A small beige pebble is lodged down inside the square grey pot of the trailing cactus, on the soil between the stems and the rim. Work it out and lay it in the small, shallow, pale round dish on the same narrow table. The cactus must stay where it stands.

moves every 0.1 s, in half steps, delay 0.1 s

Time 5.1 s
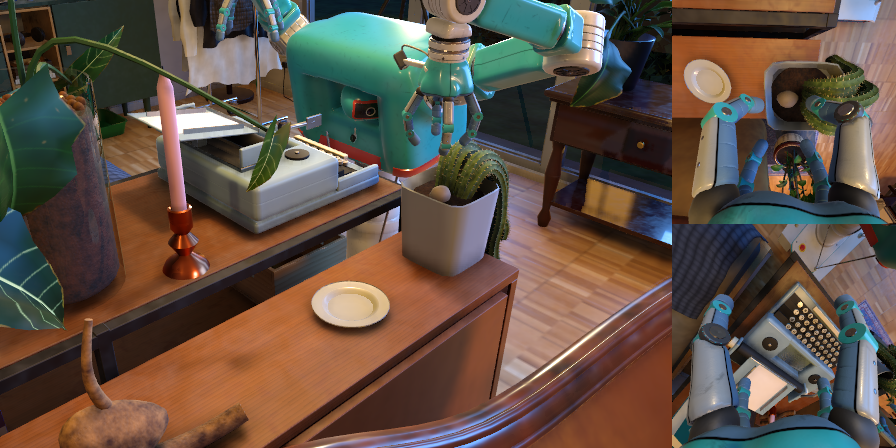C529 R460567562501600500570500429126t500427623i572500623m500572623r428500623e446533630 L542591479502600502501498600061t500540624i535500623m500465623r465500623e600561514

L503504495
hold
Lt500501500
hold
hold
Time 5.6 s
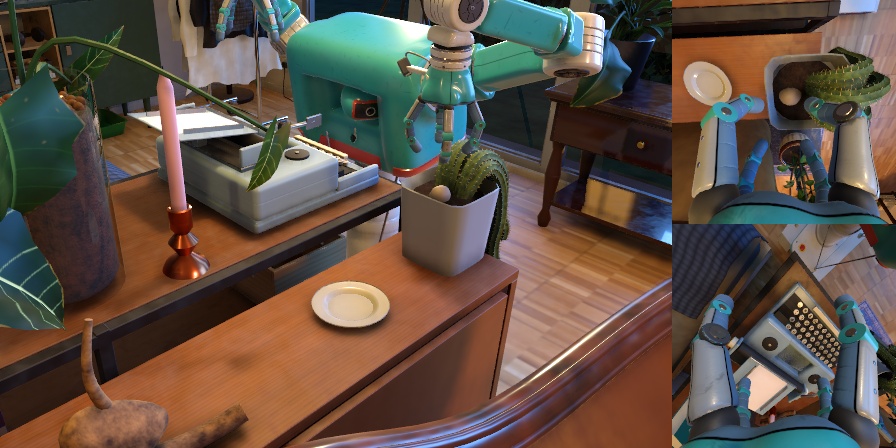C529 R460567562501600500570500429126t500427623i572500623m500572623r428500623e446533630 L543592478502600502505498600061t500538623i537500623m500463623r463500623e600562514

hold
L501494502
hold
hold
hold
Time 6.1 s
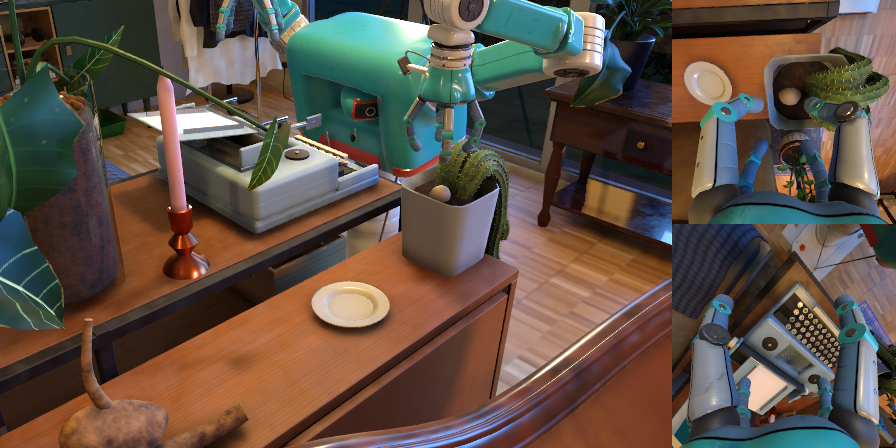C529 R460567562501600500570500429126t500427623i572500623m500572623r428500623e446533630 L543592478502600502505498600062t500538623i538500623m500462623r462500623e600562514

L503512505t500495500i495500500m500505500r505500500
L506530510498498501500
L508548510498496501500t500495500i495500500m500505500r505500500
L508556510498494501500t500495500i494500500m500506500r506500500
L508556508t500499500i498500500m500502500r502500500
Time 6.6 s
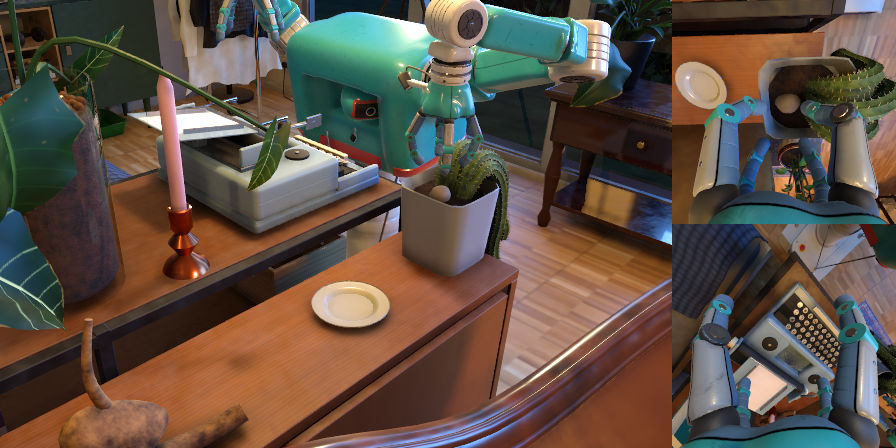C529 R460567562501600500570500429126t500427623i572500623m500572623r428500623e446533630 L544600479501600501503499600052t500532623i533500623m500467623r467500623e603564515

L506550508500498502500t500492498i489500497m500511497r511500497
L505538505t500498500i497500500m500503500r503500500
L503526503t500493498i489500497m500511497r511500497
L501520502t500501501i502500501m500498501r498500501
L501516502
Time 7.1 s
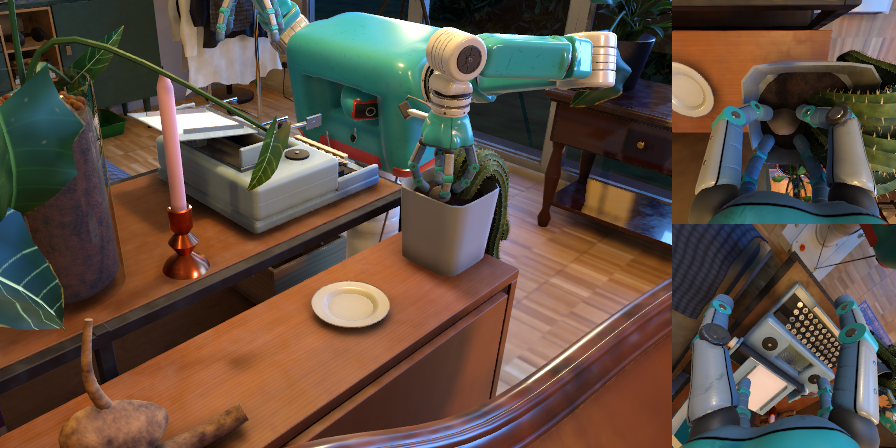C529 R460567562501600500570500429126t500427623i572500623m500572623r428500623e446533630 L545611480500600500502500600036t500526622i523500622m500477622r477500622e607568516

hold
L501500502
hold
hold
Lt500496500i496500500m500504500r504500500
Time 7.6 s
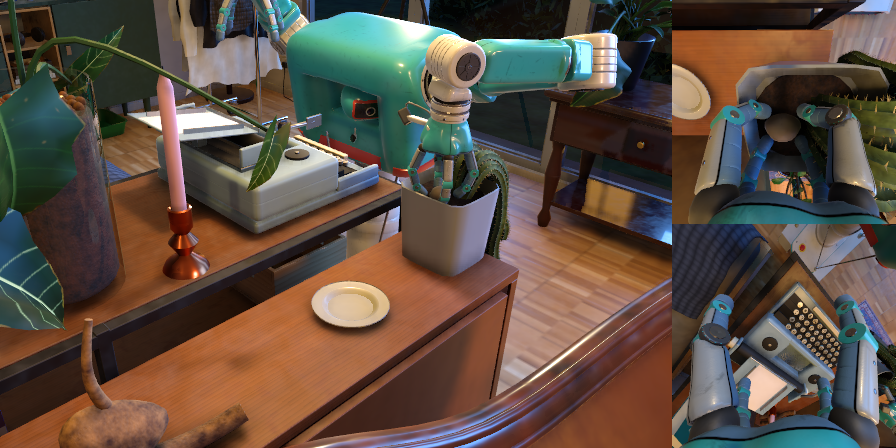C529 R460567562501600500570500429126t500427623i572500623m500572623r428500623e446533630 L545613480500600500502500600042t500528623i528500623m500472623r472500623e608569516

Lt500495500i495500500m500505500r505500500
Lt500495500
Lt500495500i495500500m500505500r505500500
Lt500495500i495500500m500505500r505500500
Lt500500499i495500500m500500499r505500500
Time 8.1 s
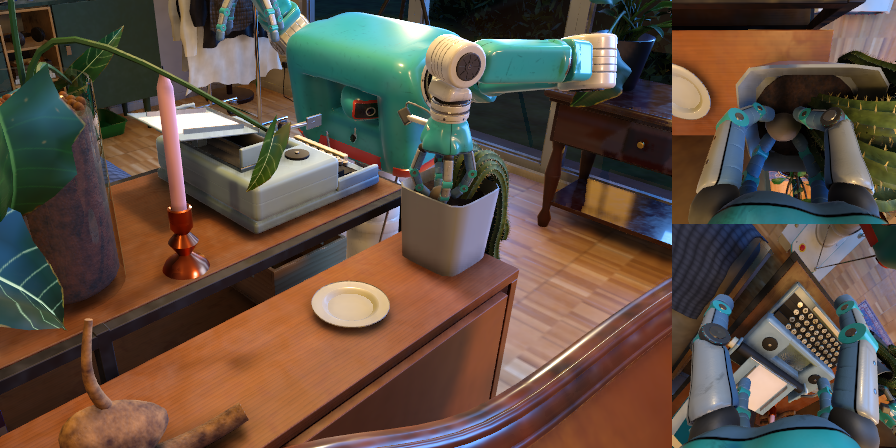C529 R460567562501600500570500429126t500427623i572500623m500572623r428500623e446533630 L545613480500600500502500600033t500522624i522500623m500476624r478500623e608569516

Lt500498499i499500500m500502499r501500500
Lt500494497i494500497m500508497r505500497
Lt500490497i489500495m500513496r510500495
Lt500489496i486500494m500516494r514500494
L502496500
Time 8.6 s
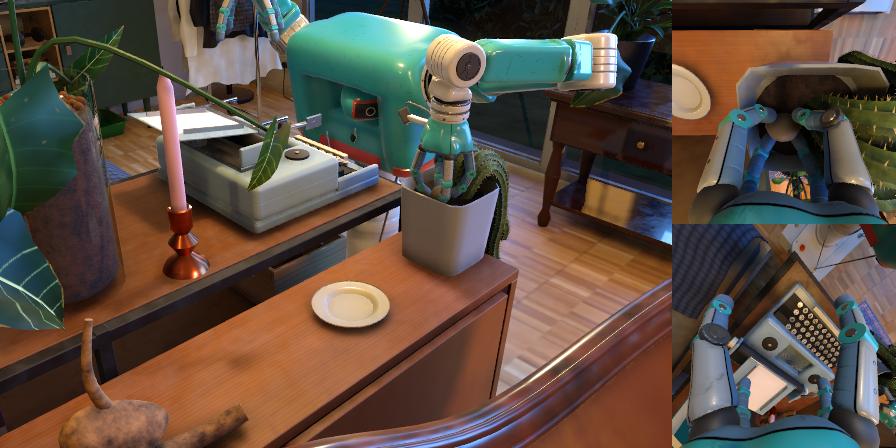C529 R460567562501600500570500429126t500427623i572500623m500572623r428500623e446533630 L545613480500600500502500600030t500521623i520500623m500477623r480500623e608569516

L500486498
L497472495
L486460488
L477456478e467470492
L463460460
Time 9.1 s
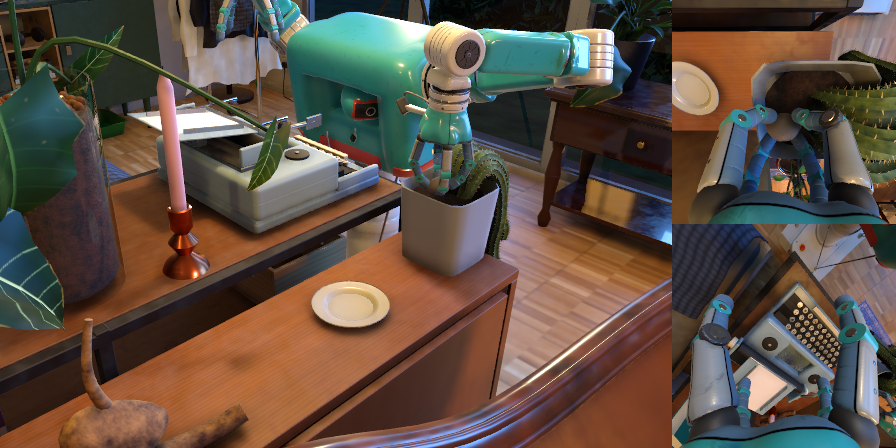C529 R460567562501600500570500429126t500427623i572500623m500572623r428500623e446533630 L543607478500600500502500600029t500521623i520500623m500478623r480500623e606567515

L450466446498500501500
L441482440
L438496437498500501500
L438510437496500501500
L442520438
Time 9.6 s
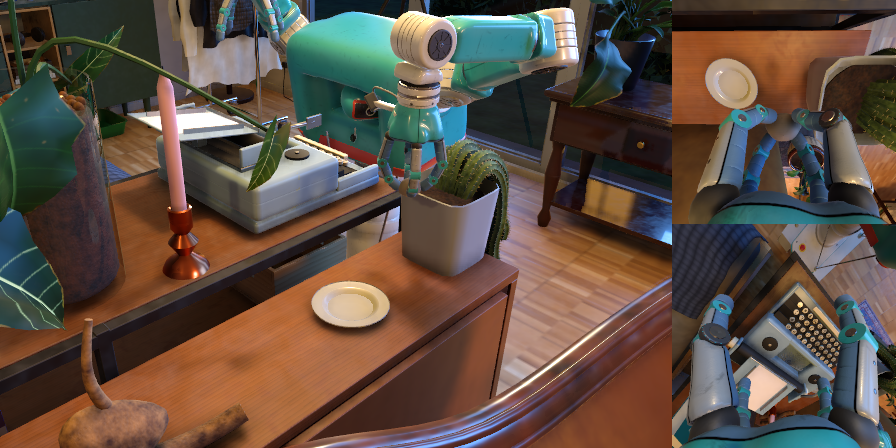C529 R460567562501600500570500429126t500427623i572500623m500572623r428500623e446533630 L528603463500600499502501600029t500521623i520500623m500478623r480500623e587559509

L445532441496500501500e416508481
L448542445e421516484
L453552451495500503500
L459562457
L469568467
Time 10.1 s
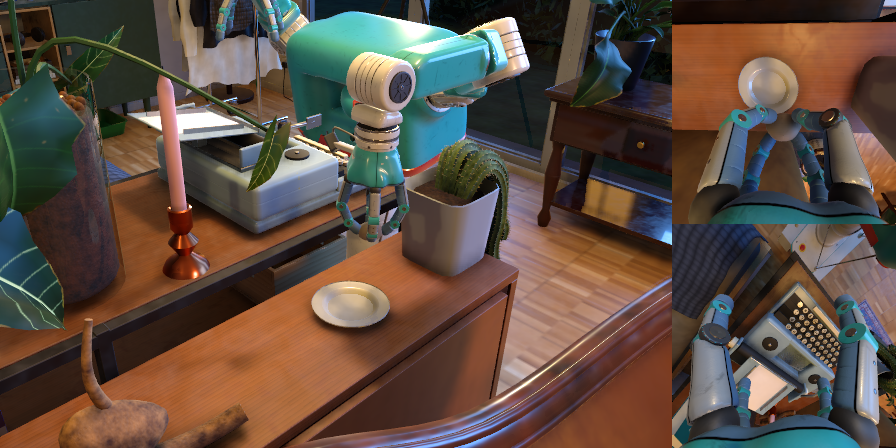C529 R460567562501600500570500429126t500427623i572500623m500572623r428500623e446533630 L513615448499600496502504600029t500521623i520500623m500478623r480500623e565563504

L477566478498500501500
L487552486
L494536492
L497518497
L500504500
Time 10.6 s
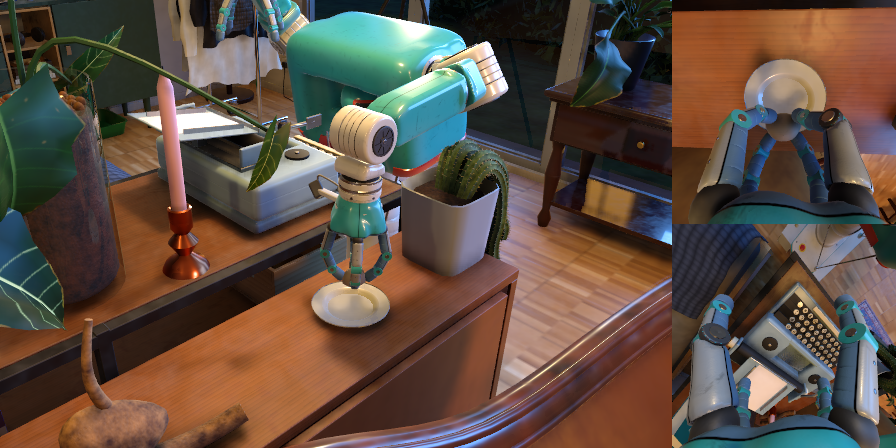C529 R460567562501600500570500429126t500427623i572500623m500572623r428500623e446533630 L508630443498600496502504600029t500521623i520500623m500478623r480500623e556572501

hold
hold
hold
L500510502
L499526504
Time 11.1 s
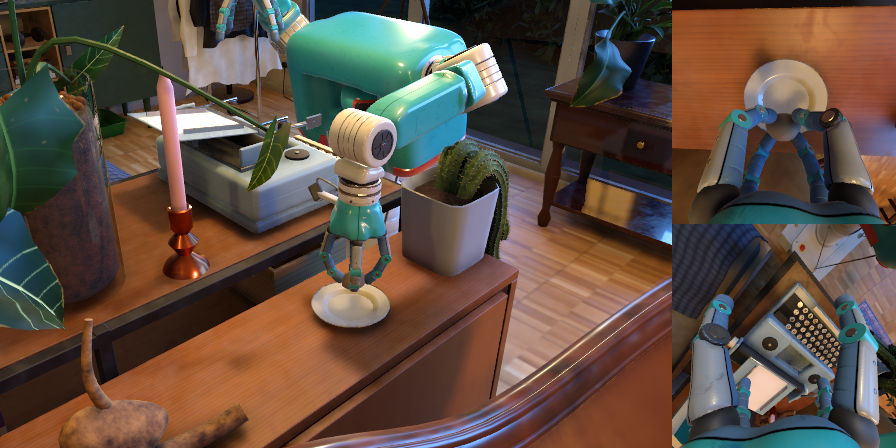C529 R460567562501600500570500429126t500427623i572500623m500572623r428500623e446533630 L508631443498600495502505600029t500521623i520500623m500478623r480500623e556573501

L499534504
L499532504
L499524504
L501516502
L502508500
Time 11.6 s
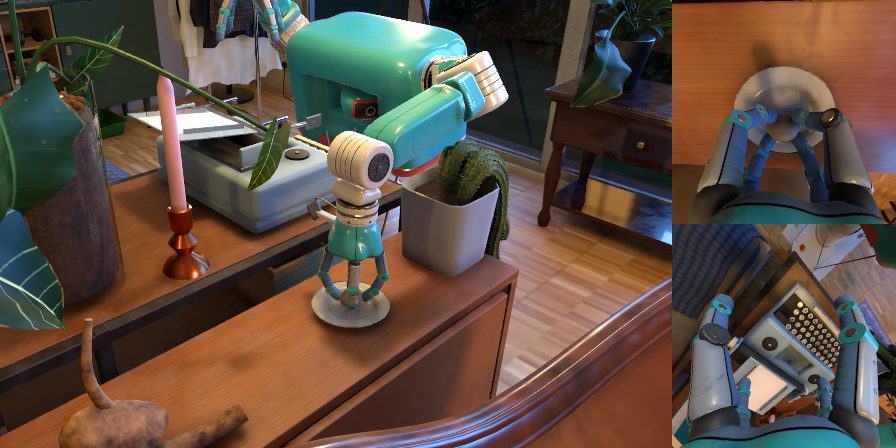C529 R460567562501600500570500429126t500427623i572500623m500572623r428500623e446533630 L508639443498600495502505600029t500521623i520500623m500478623r480500623e557576500

hold
hold
hold
L501494502t500495498i494500497m499507497r507500497
Lt500499500i499500500m500501500r501500500
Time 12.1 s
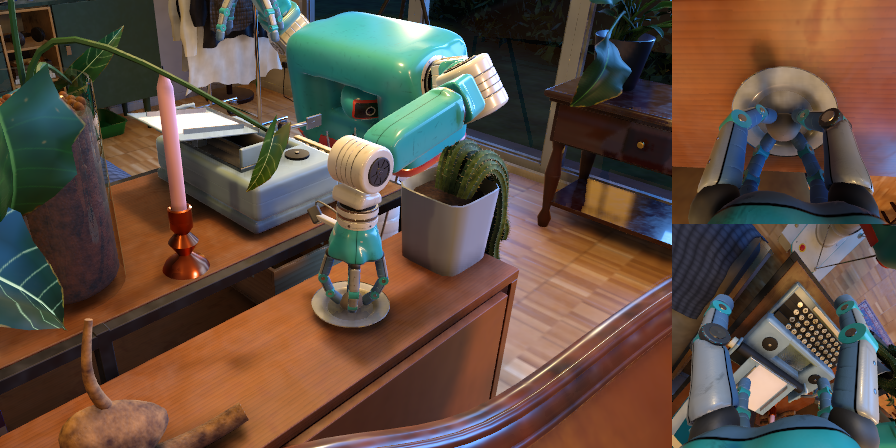C529 R460567562501600500570500429126t500427623i572500623m500572623r428500623e446533630 L508640443498600495502505600029t500521623i520500623m500478623r480500623e557576500

L502492500t500502500i501500500m500499500r498500500
L500490500t500503500i503500500m500498500r497500500
L500484502t500504500i504500500m500496500r496500500
L501476502t500508500i510500500m500491500r491500500
L502464500t500509500i510500500m500492500r490500500
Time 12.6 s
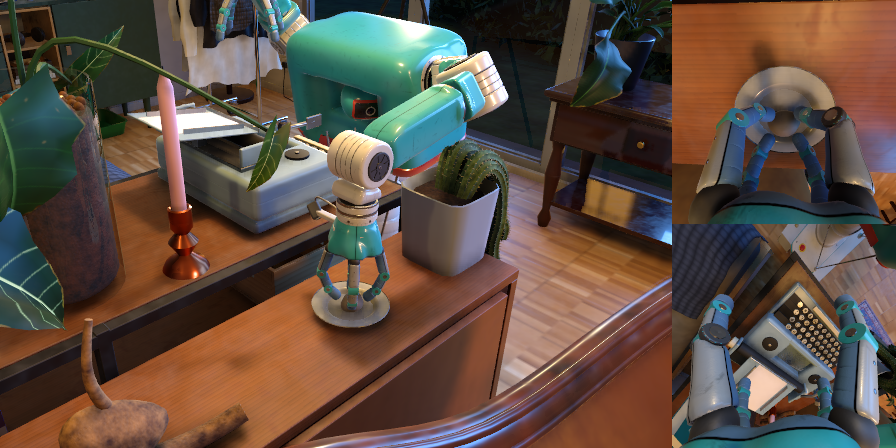C529 R460567562501600500570500429126t500427623i572500623m500572623r428500623e446533630 L508638443498600495502505600037t500525623i523500623m500475623r476500623e557576500

L501452502
L503438505e499470510
L504426507i502500500
L504424507
L504432507
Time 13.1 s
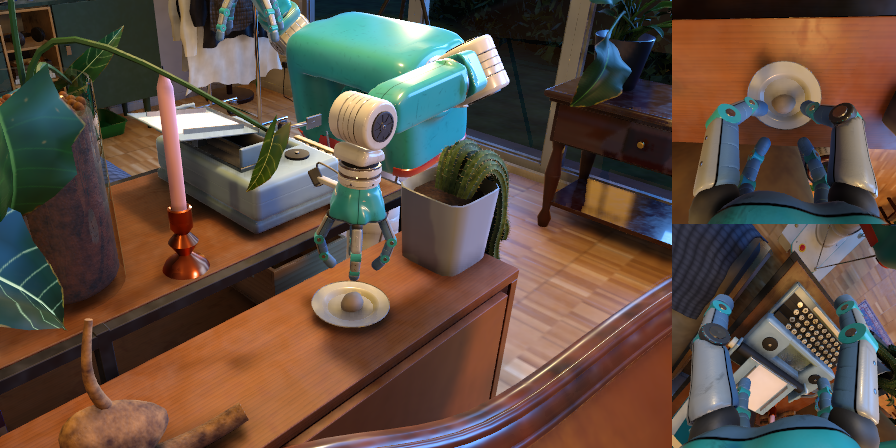C529 R460567562501600500570500429126t500427623i572500623m500572623r428500623e446533630 L508623444498600495502505600052t500533623i532500623m500468623r467500623e557569502

L504446507
L502460507
L501478502
L501492502
L501498502
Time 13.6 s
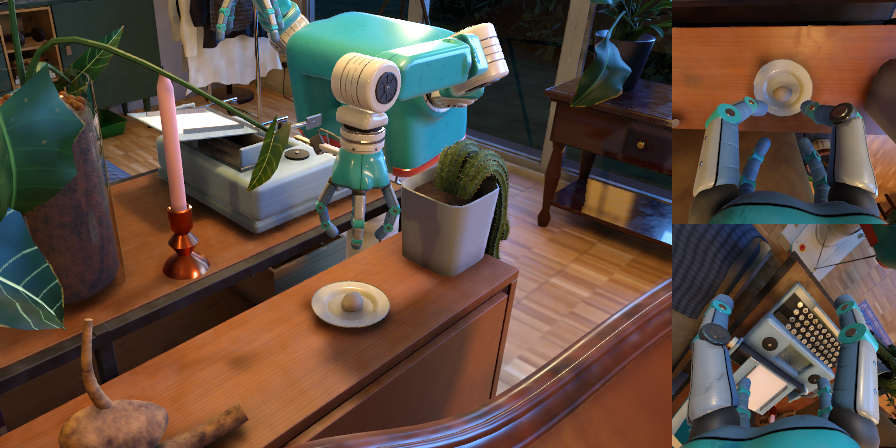C529 R460567562501600500570500429126t500427623i572500623m500572623r428500623e446533630 L509613445498600495502505600052t500533623i532500623m500468623r467500623e556565504

hold
hold
hold
hold
hold
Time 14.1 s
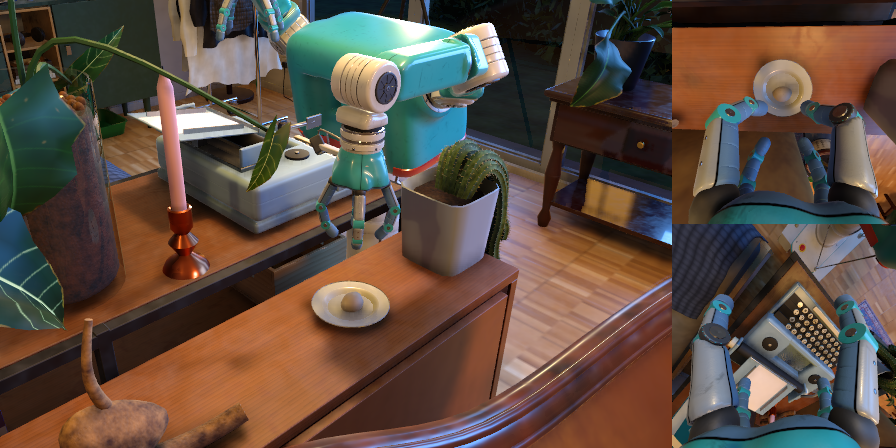C529 R460567562501600500570500429126t500427623i572500623m500572623r428500623e446533630 L509613446498600496502505600052t500533623i532500623m500468623r467500623e557565504

hold
hold
hold
hold
hold
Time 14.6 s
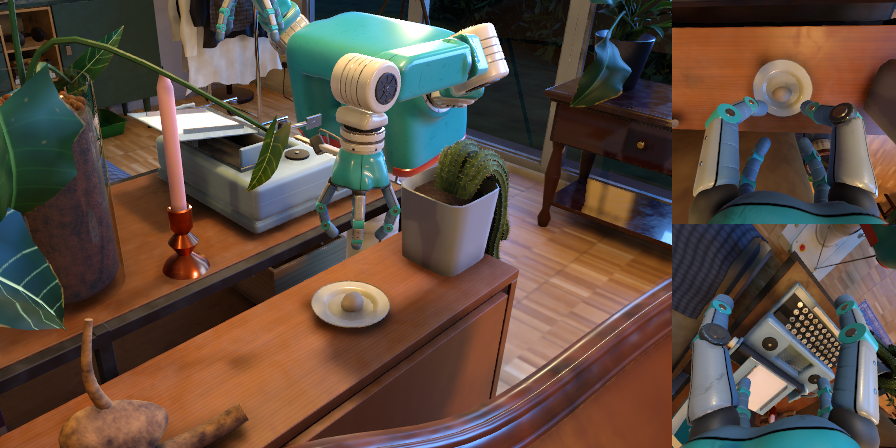C529 R460567562501600500570500429126t500427623i572500623m500572623r428500623e446533630 L509613446498600496502505600052t500533623i532500623m500468623r467500623e557565504

hold
hold
hold
hold
hold
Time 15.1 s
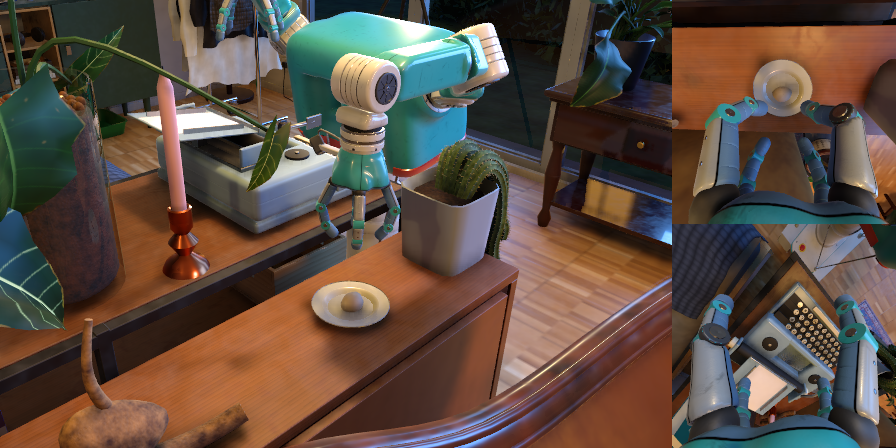C529 R460567562501600500570500429126t500427623i572500623m500572623r428500623e446533630 L509613446498600496502505600052t500533623i532500623m500468623r467500623e557565504

done
